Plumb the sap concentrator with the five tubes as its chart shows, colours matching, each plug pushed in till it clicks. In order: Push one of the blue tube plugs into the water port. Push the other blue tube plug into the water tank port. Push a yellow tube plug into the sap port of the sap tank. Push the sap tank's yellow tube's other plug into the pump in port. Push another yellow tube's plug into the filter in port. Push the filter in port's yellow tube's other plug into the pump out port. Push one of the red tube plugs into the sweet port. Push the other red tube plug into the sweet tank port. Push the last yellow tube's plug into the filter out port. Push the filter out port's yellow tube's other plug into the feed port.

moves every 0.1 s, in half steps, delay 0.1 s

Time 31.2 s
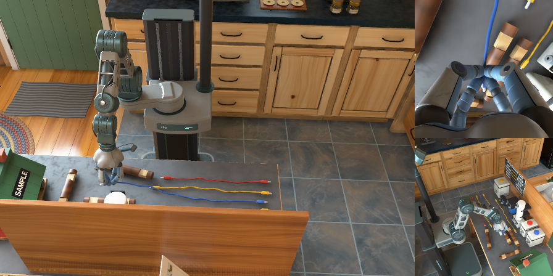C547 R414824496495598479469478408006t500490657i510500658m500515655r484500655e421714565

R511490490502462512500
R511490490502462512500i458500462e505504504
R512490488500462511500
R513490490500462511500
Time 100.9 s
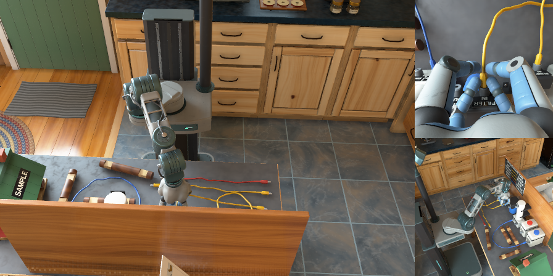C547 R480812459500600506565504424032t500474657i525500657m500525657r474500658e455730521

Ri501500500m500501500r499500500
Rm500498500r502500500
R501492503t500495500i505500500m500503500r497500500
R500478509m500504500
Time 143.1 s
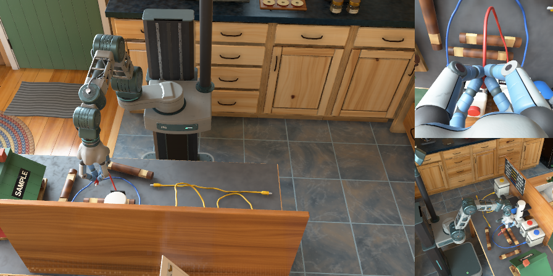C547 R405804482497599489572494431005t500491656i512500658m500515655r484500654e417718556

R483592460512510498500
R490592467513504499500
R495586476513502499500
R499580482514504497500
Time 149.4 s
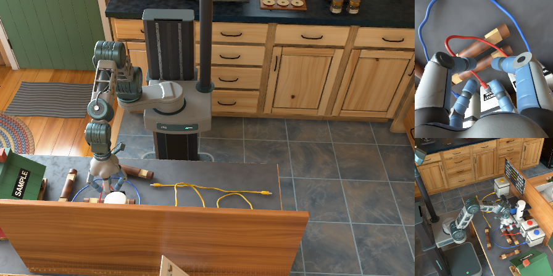C547 R417816485500599486514486402042t500470657i531500658m500531657r469500658e421717558

R537512545497536488500
R535514546497536486500
R536514544497538486500
R537514545498538488500
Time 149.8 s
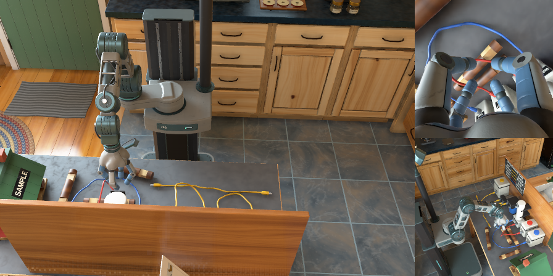C547 R426819495505598482481483403042t500470657i531500658m500531657r469500658e422714566

R537514545498536488500
R537516546498536488500
R537516546497538486500
R537516546497538486500
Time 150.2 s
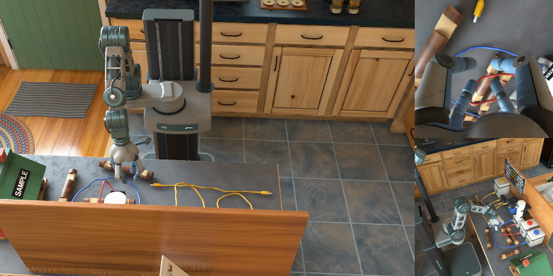C547 R433822503507598479458484411042t500470657i531500658m500531657r469500658e423712573

R536514544498536488500
R534514543498536488500
R530512537498530490500
R521508527499520493500
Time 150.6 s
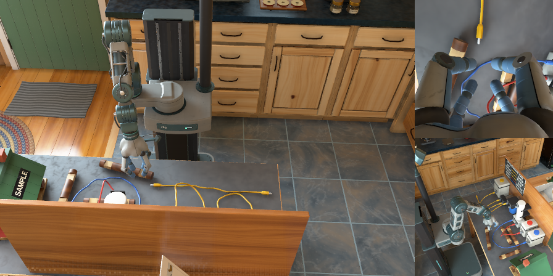C547 R440825512509596475434487426042t500470657i531500658m500531657r469500658e425711579

R513506514500512496500
hold
hold
hold
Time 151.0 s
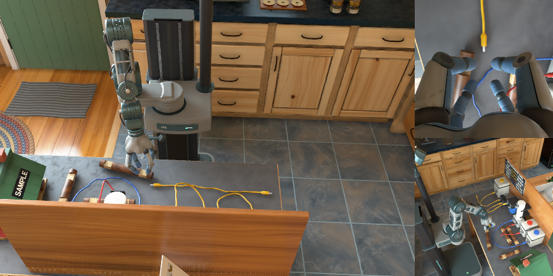C547 R443826515510596474428488431042t500470657i531500658m500531657r469500658e425710579

R511504496506500501500t500504500i495500499m500496500r505500499
R521510492512500503500
R533518484518500503500t500504500i496500500m500496500
R542524479524500506500t500506498i490500496m500490496r511500496e529522432
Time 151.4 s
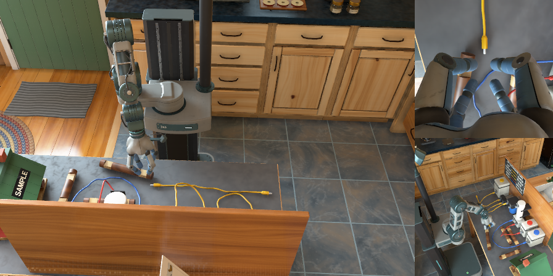C547 R446828514509597479429492430035t500473657i527500657m500527657r473500657e427712573

R549528478527500507500t500501500i499500500m500499500r501500500
R552528477529500508500t500506497i491500496m500490496r510500496
R550530476530500506500t500498501i503500502m500503502r496500502
R544536478526500505500
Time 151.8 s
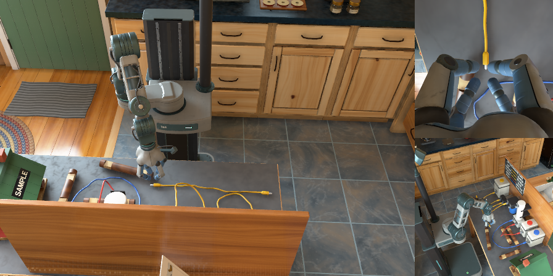C547 R457834509503600502429504430023t500478655i520500655m500520655r480500655e436718555

R528540490518498503500
R511544500
R499538506502500501500
R495530507
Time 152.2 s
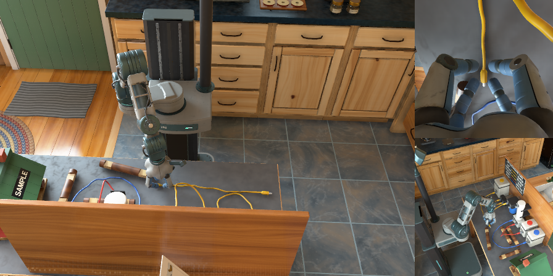C547 R460842509501599511429509430031t500475657i525500657m500525657r475500657e441724544

R497516503i501500500
hold
hold
Rt500504500i496500500m500496500r505500500
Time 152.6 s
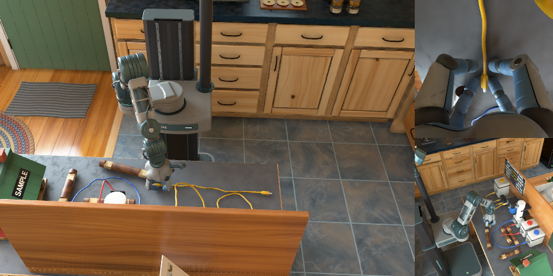C547 R460845509501599511429508430031t500475657i525500657m500525657r475500657e441724544

R500502500
Rt500504500i495500500m500496500r505500500
Rt500504500i495500500m500496500r505500500
Rt500504500i496500500m500501500r500500499
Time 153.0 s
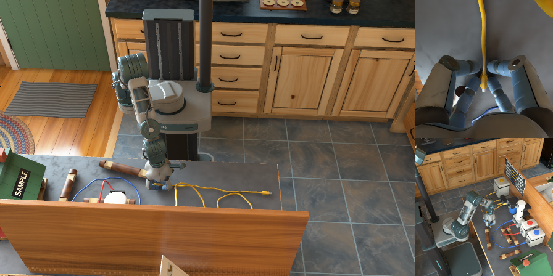C547 R460845509501599511429508430023t500479657i521500657m500521657r479500658e441724544

Rt500504500i495500500r499500499
Rt500505500i495500500
Rt500505500i495500500
Rt500505500i495500500
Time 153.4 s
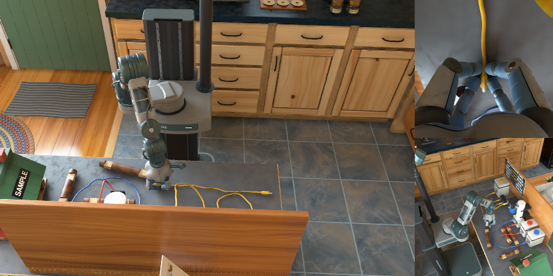C547 R460845509501599511429508430018t500485657i515500657m500522657r478500657e441724544

Rt500505500i495500500
Rt500506500i494500500
Rt500502499i493500499r499500500
Ri492500498
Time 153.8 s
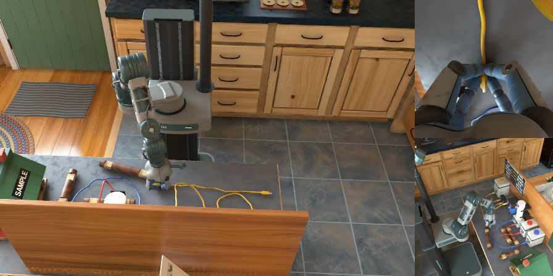C547 R460845509501599510429508430016t500487659i513500659m500522657r478500657e441724544

Rt500510495i488500493m500492497r508500497
Rt500521488i471500480m500475486r526500486
Rt500528482i462500470m500466478r535500478
R497500501t500524485i467500476m500477485r525500484
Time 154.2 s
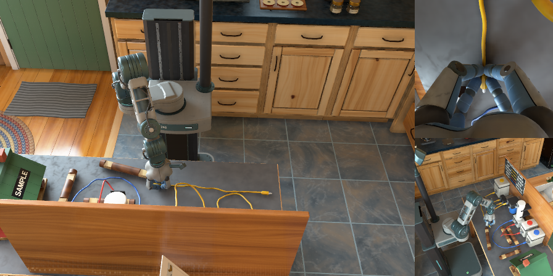C547 R460845509501599510429508430008t500488658i511500658m500515654r483500655e441724544

R498488499t500524485i467500476m500476485r525500484
R499476497t500525484i466500474m500476484r526500483
R500468496t500526484i465500473m500475483r527500482
R500468496t500526483i464500472m500474482r528500481
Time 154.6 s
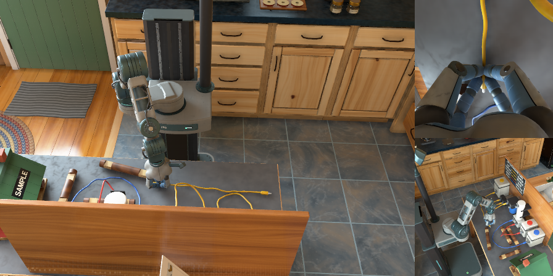C547 R460842509501599511429508430008t500489658i511500658m500515654r483500655e440722546

R499480497t500527482i463500471m500473481r529500480
R500492500i463500470m500472480r530500479
Rt500528481i462500469m500471479r531500478
Rt500529481i461500468m500470479r532500478
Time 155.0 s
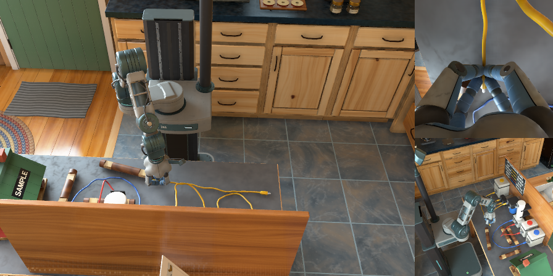C547 R460838508501599511429508430007t500489658i511500658m500515654r483500655e439721547

Rt500529480i460500467m500469478r533500477
Rt500530479i459500465m500468476r534500475
R500496500498498499500m500468475r535500474
R500490500492496499500t500531478i458500463m500467474r535500473
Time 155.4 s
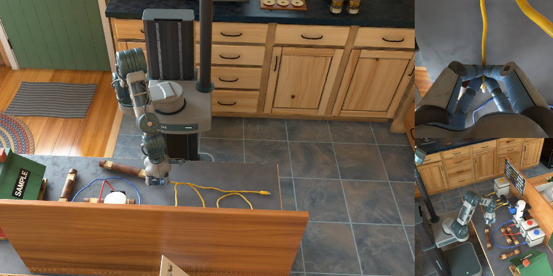C547 R460838508501599511429508430007t500489658i510500658m500515654r483500655e439721547

R499480502484492497500t500532477i457500462m500466473r536500472
R499470506476488494500
R499462506473484493500
R499458506470480494500
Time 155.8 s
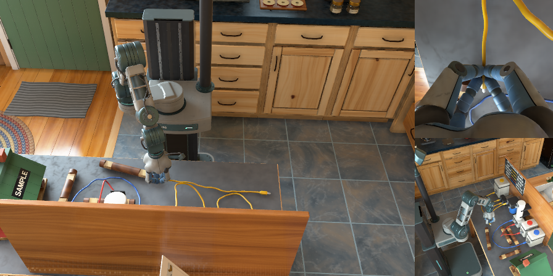C547 R460832509505600495435499424007t500489658i510500658m500515654r483500655e436716558

R500458504473474497500
R502462505478468499500
R502466505486464503500
R502470505491464505500
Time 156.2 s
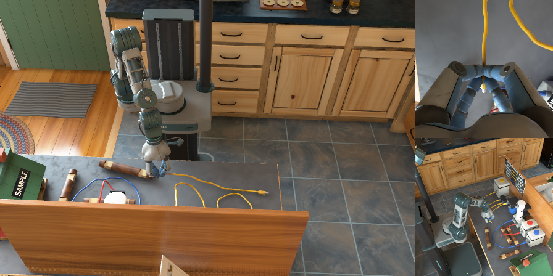C547 R460825509508598481451487414007t500489658i510500658m500515654r483500655e432712570

R502472505495462507500
R502474505495462507500
R502474505495462507500
R501472507495462507500
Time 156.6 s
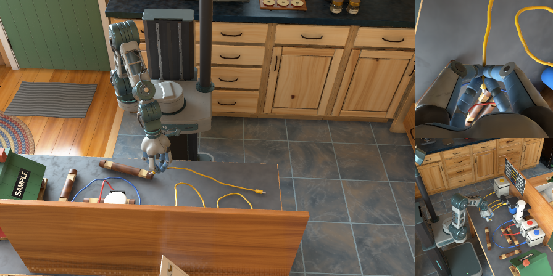C547 R460819510510597478477481405007t500489658i510500658m500515654r483500655e429710575

R502472505495462507500
R500472504495462507500
R502474501494462508500
R503474497494462508500
